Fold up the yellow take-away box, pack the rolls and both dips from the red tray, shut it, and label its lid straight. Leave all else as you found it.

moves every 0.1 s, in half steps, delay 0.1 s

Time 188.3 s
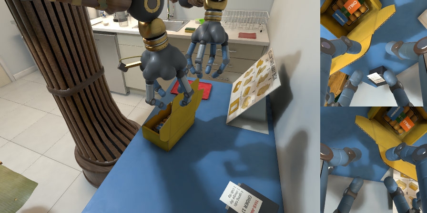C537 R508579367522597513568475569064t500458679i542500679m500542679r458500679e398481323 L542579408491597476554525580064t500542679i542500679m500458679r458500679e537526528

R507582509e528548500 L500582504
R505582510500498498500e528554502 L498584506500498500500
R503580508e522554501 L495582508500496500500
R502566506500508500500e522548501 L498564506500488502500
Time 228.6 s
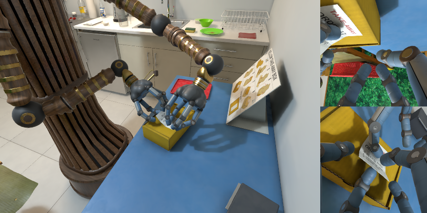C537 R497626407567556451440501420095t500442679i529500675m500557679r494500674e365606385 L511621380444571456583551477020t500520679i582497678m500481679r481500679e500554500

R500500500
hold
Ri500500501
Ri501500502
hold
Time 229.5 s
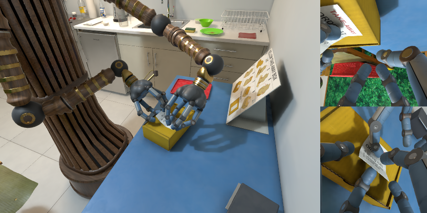C537 R497626407567556451440501420095t500442679i530500679m500557679r494500674e365606385 L511621380444571457583551477020t500520679i582497678m500481679r481500679e500554500

R490498505
R489500507 Li510510499
R491500507 Li511510499
R491498507
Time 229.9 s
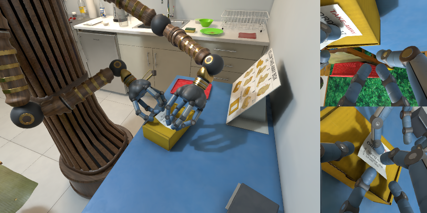C537 R495626409567556450440501420095t500442679i530500679m500557679r494500674e365605384 L511620380444571457583551477020t500520679i582497678m500481679r481500679e500554500

R491498507 Li512510499
Li513510498
R496500502
Li514510498
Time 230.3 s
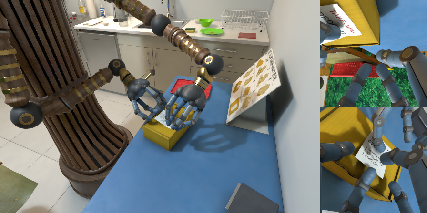C537 R494626409567556450440501420095t500442679i530500679m500557679r494500674e365605383 L511620380444571457583551477020t500520679i582497678m500481679r481500679e500554500

Li513510498
R496496504
R477486519 Li511510499
R456474533e494500500 L500502504i510510499
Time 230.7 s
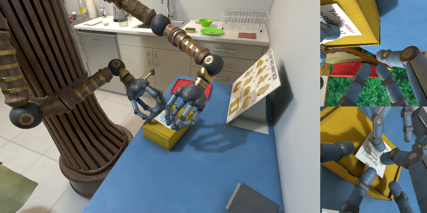C537 R493625410567556450440501420095t500442679i530500679m500557679r494500674e365605383 L511620380444571456583551477020t500520679i583497678m500481679r481500679e500554500

R445458541e494500504 L493486508i509510500e505494512
R443442542 L487472511i508510500
R443436542 L477480521i506507500
R443438542 L466502526i498498501
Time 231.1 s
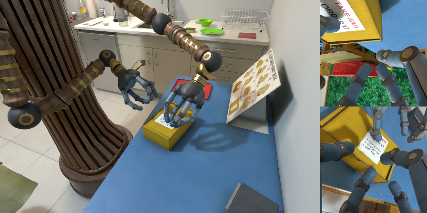C537 R481615419567556451440502420095t500442679i530500679m500557679r494500674e364605382 L510617381445571456583550477020t500520679i590507678m500481679r481500679e501553504

R451444537 L477520519i495494501
R462456528 L491528507i495493501
R477476515 L496522500i496493500
R492492505 L494510498i501496500
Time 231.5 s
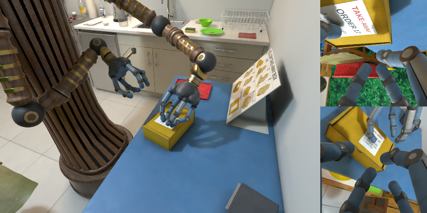C537 R472605426567556451440501420095t500442679i530500679m500557679r495500674e365606385 L506621385445571456583550476020t500520679i581498679m500481679r481500679e500557509

L492486499i507501500e503496508
L486468507i509507500e509492519
L477474517
L468498522i500502500
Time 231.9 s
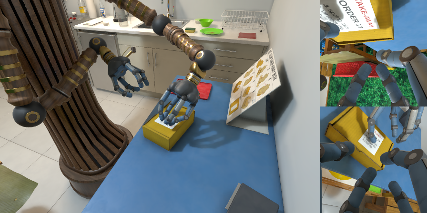C537 R472604426567556451440501420095t500442679i530500679m500557679r495500674e365606386 L504617385445571456583550476020t500520679i587500679m500481679r481500679e501556511

L477520517
L491528507i497499500
L498522502
hold
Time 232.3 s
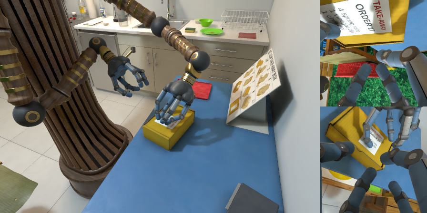C537 R472604426567556450440501420095t500442679i530500679m500557679r495500674e365606386 L501621388445571456583550476020t500520679i582497678m500481679r481500679e499560515

Li505507501
Li506511501
R498498500 L496504498i507511500
Li509511500
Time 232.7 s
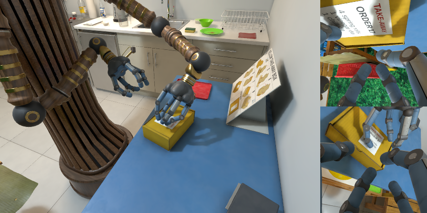C537 R472604426567556450440501420095t500442679i530500679m500557679r495500674e365606386 L501621388444571457583551477020t500520679i581497679m500481679r481500679e499559514

L498500498i511510499
L500474502i512510498
L507446511i514510498e515482519
L520428527i506502499e520474529
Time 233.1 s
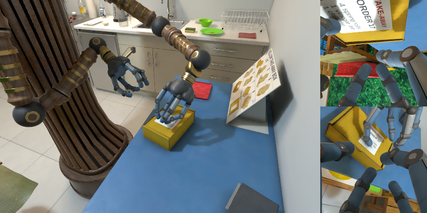C537 R472604426567556451440501420095t500442679i530500679m500557679r495500674e365606386 L501617388444571456583551477020t500520679i590506678m500481679r481500679e500559515

L533428544i496495501e520472535
L545438555i492493501e518474537
L552448562i493495501e516476537
L554454566i496497501e514476537
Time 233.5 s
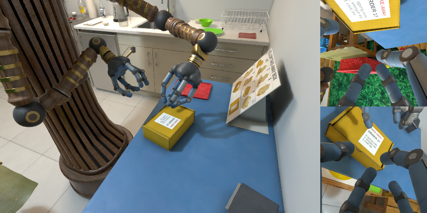C537 R472604426567556451440501420095t500442679i530500679m500557679r495500674e365606386 L511602400445571455583550476020t500520679i587501678m500481679r481500679e505552526

L554456566e512474535
L554454566e512474531
L550456563i499500500e512474529
L545462555
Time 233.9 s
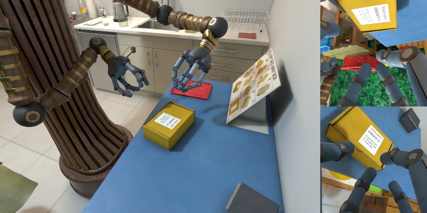C537 R472604426567556450440501420095t500442679i530500679m500557679r495500674e365606386 L522594413445570455583550476020t500520679i585500679m500481679r481500679e506548533

L535468542
L519482523
L504492506
hold
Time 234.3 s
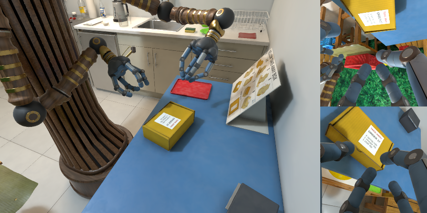C537 R472604426567556450440501420095t500442679i530500679m500557679r495500674e365606386 L528588421445570455583550476020t500520679i585500679m500481679r481500679e508545538

hold
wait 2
L496500498
hold
hold
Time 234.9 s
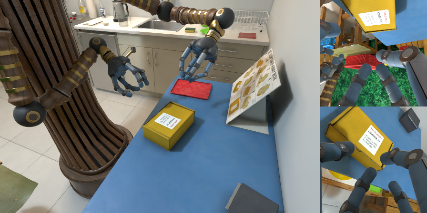C537 R472604426567556450440501420095t500442679i530500679m500557679r495500674e365606386 L528588421445570456583550476020t500520679i585500679m500481679r481500679e508545538

hold
hold
hold
hold
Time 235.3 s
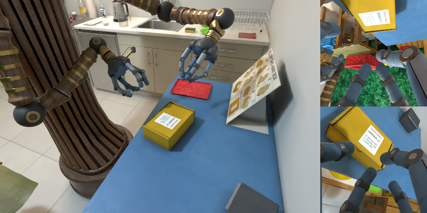C537 R472604426567556450440501420095t500442679i530500679m500557679r495500674e365606386 L528588420445570456583550476020t500520679i585500679m500481679r481500679e508545537

hold
hold
hold
hold
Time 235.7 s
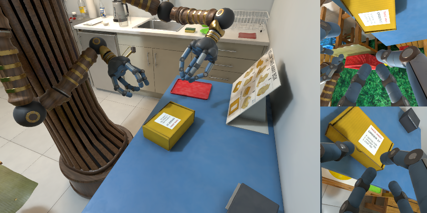C537 R472604426567556450440501420095t500442679i530500679m500557679r495500674e365606386 L528588420445570456583550476020t500520679i585500679m500481679r481500679e508545537

done
